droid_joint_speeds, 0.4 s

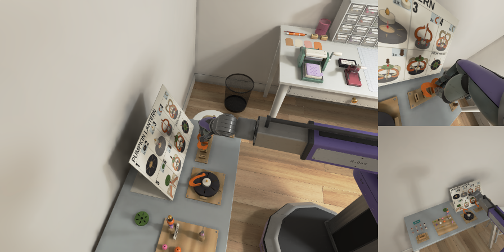R joints 20 87 137 -31 -63 56, 683 -313 165, -1 -1 -100, 37 -93 1, 0, tips 15 40 122, 23 55 121, 6 55 123, -8 29 65, -17 31 58. Torso joints 700. Base. Camera 803 346 1070, -5 -62 -78, -100 7 1

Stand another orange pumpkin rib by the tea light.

[0.01, 0.05, -0.068, 0.37, 0.26, -0.78, 1.00, 0.000, 0.000, 0.000, 0.000, 0.000, 0.000, 0.000, 0.000, 0.000, 0.000, 0.000, 0.000, 0.000, 0.000, 0.000, 0.000, 0.000, 0.000, 0.000]
